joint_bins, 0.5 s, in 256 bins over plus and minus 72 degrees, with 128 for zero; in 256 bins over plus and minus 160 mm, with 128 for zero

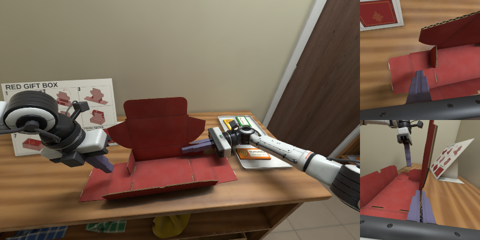R joints 56 42 -69 68 -27 66 -99, 528 -83 45, -1 99 -17, 100 1 -1, 2. L joints 112 52 -109 119 -87 70 -115, 451 181 78, 23 -14 -96, -2 -99 13, 0. Torso joints 285. Base. Camera 157 -12 451, 81 -11 -57, -14 -99 0

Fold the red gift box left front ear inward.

128 128 128 128 128 128 128 1 116 158 127 146 140 117 112 0 128 128 128 128
